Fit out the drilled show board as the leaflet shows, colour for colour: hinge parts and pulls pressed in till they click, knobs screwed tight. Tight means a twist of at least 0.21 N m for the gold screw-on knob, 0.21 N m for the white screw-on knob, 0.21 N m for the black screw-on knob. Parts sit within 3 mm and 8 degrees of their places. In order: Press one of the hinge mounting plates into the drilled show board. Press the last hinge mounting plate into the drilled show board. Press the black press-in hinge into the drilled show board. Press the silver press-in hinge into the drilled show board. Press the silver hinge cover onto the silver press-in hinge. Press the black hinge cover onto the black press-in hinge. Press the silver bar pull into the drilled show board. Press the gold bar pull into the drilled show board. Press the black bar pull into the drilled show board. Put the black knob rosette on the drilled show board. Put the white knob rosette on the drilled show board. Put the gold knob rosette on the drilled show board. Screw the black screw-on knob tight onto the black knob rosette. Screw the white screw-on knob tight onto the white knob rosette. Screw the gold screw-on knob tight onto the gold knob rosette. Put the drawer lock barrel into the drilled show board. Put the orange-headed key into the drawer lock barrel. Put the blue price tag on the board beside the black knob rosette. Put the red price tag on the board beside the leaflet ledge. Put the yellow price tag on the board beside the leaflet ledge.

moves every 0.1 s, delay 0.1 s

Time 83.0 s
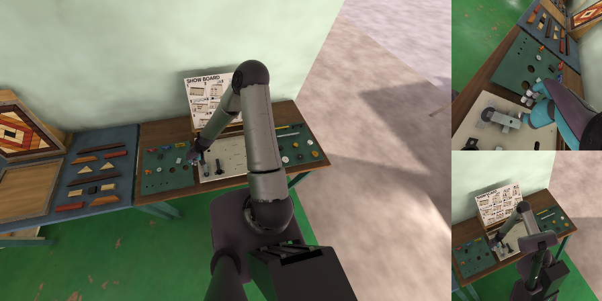C562 R465702340519598503402519492019t515529625i523564625m506563625r490540564l479539559e522568338 E488560

hold
R502499500
R499499500t500495500i500506500m500506501
R490498502500503502500t500486500i500515500m500515501
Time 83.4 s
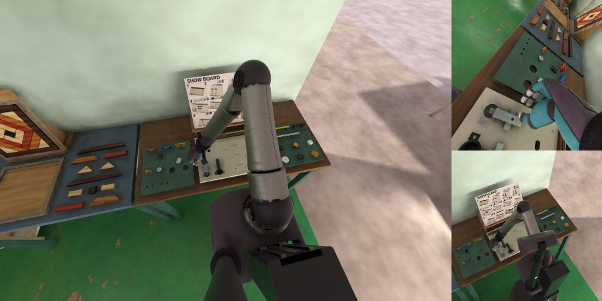C562 R466702340519598503402520491021t515529625i523565626m506564625r490540566l478539559e522568338 E488560

R478497505500506504500m500514500
R464497510500509507500i500509500
R452497514500512510500
R443498516500514512500
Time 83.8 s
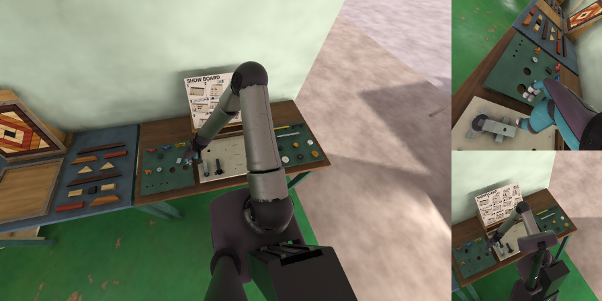C562 R456702343514599501401514499047t515516625i524578626m506578625r490540566l478539559e520571339 E488560

R441500517500516512500
R446507515500514510500
R454514513501511508500
R467518509
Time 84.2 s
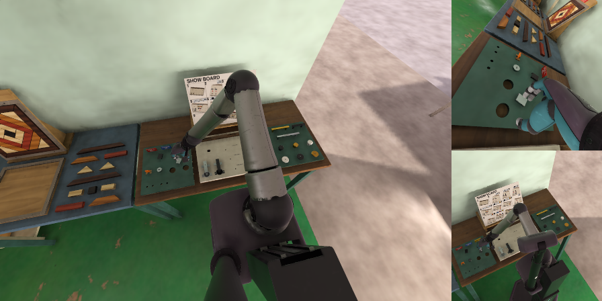C562 R437704348503600499401503515048t515515625i524578626m506578625r490540566l478539559e515579342 E488560

R479517505501503503500
R490512502
hold
hold
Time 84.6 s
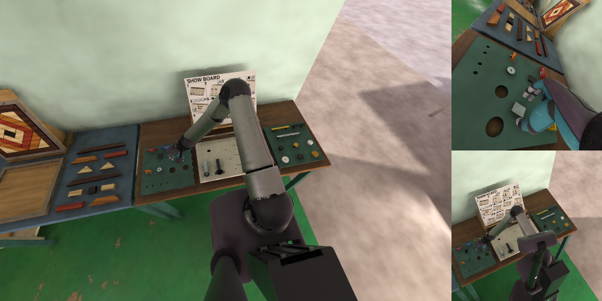C562 R432708350500600500401500517048t515515625i524578626m506578625r490540566l478539559e512586344 E488560

hold
hold
R501506500t500506500i500495500m500495500
R501512499500501500500
R501516499i500495500m500495500
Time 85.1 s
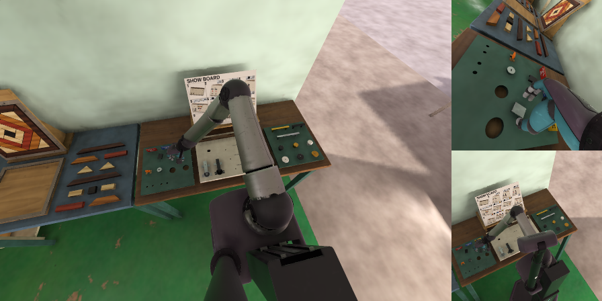C562 R432709350500600500401500517043t515518625i524576626m506576625r490540566l478539559e512588345 E488560

R501515498500502501500t500504500m500499500
R501511499t501509498i500495499m500496499r500500498l501500499
R501507500t500503499i500498500m500499500r499500500l501500500
R501503500t500498500i501500500
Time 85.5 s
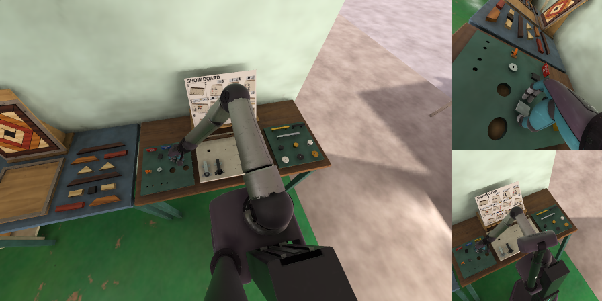C562 R432714350500600500402500519031t515525624i524571625m506572625r490540565l479539559e513592346 E488560

R501501499500500500500i500502501r500500501
Ri500501500
hold
hold
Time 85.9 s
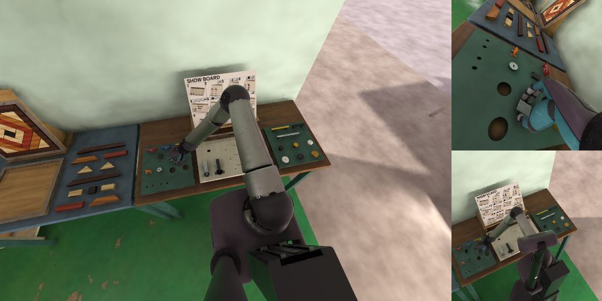C562 R431715350500600500402500519034t515523624i524572625m506572625r490540566l479539559e513593346 E488560

Rt500505500i500495500m500495500
hold
Ri500495500
Rt500505500i500496500m500495500
Rt501507498i500497499m500497499
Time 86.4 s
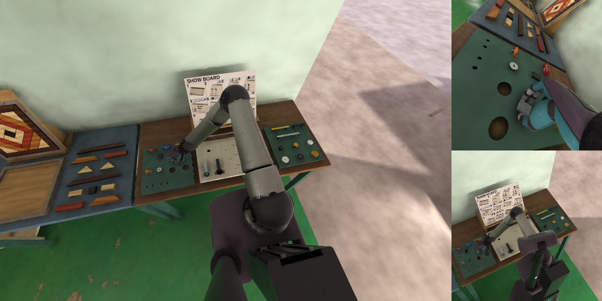C562 R432715350500600500402500519026t515526624i524567625m506567625r490540566l479539559e512592346 E488560

Rt502519494i499491497m500492497r500500498l500500498
Rt503526491i498488496m500489495r500500497
Rt502523493m500490496l500500497
R501498500t502521493r500500497
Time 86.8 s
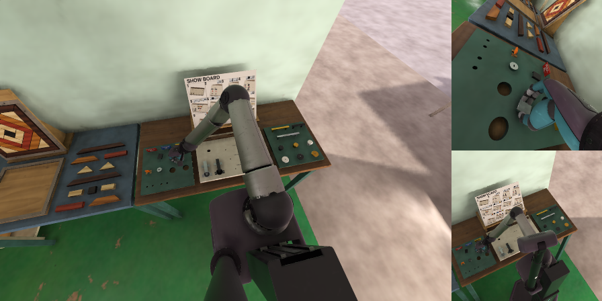C562 R431715350500600500402500519021t515529624i524565625m507565624r490540564l479539558e513593346 E488560

R501497499m499490496r500500497l501501498
R502490499t501519494i499489497l501501498
R503478499t501518495m499491497r500500497l501501498
R509468498500499499500t501517495i499490497m499492497l500500498
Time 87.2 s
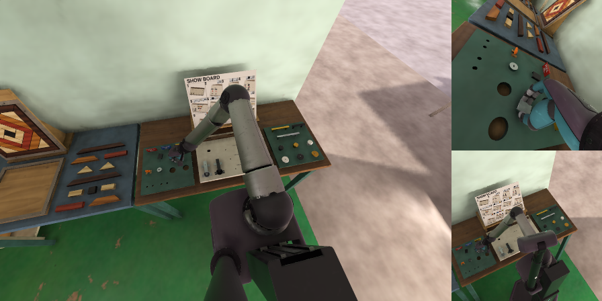C562 R432713349500600500402500519021t515529624i523565625m506565624r490540561l479540555e513590345 E488560

R518465495500497498500t501516495i499491497r500501497l500500498
R532471491500492496500t501515496i499493498m500494498l500500498
R547481487500486493500t501514496l500500498
R559490484500482490500t502513496r499501498l500501498
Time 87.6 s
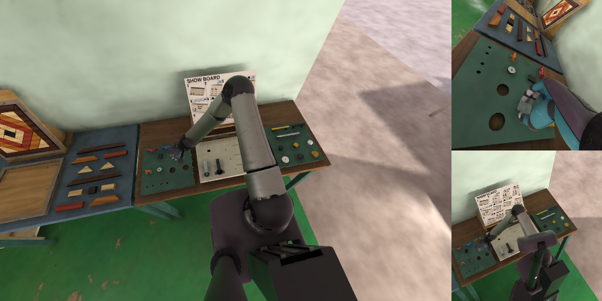C562 R438704348502600500401502514021t514529624i524564625m506565625r491541558l479540553e517578343 E488560

R567495482500480489500
R568498481500479489500i499494499r499501499l500501499
R565500482500479489500e513479490
R555502484499482490500t501515496i499492498r500501499e509484492
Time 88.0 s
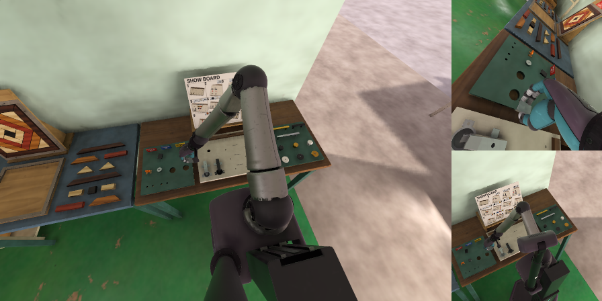C562 R458702343513599503401513492021t515529624i524565625m506565625r490542556l478542551e524571340 E488560

R542504488e509493497
R528505492e509498501
Rt501513497r500501500
R507502498
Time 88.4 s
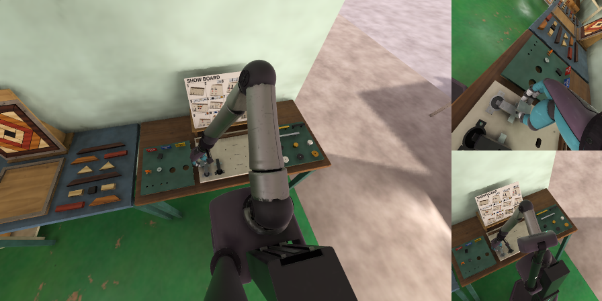C562 R471703340520598504404520480021t515529624i524565625m506565625r490543556l478542551e527569339 E488560

hold
R502500499i499494498
Rt501512497m499495498
hold
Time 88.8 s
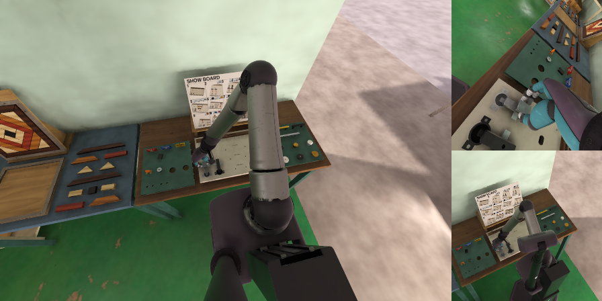C562 R472704339520598504404521480021t515528624i524564625m506565625r490543556l478542551e527569340 E488560

R501500499501501500500t501511497
R502502499501502500500t501512497
R502504499501503500500
R502505499
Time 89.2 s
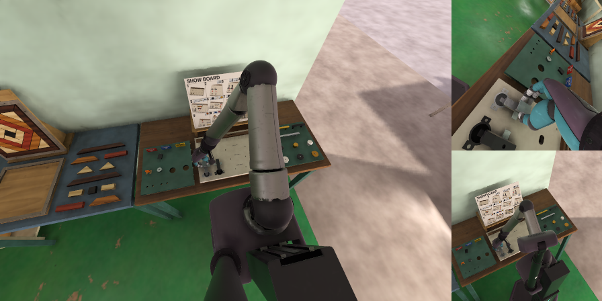C562 R473704339520598504404521481021t515528624i524565625m506565625r490543556l478542551e527569340 E488560

R501504499
R501504500
R501503500
R502502500
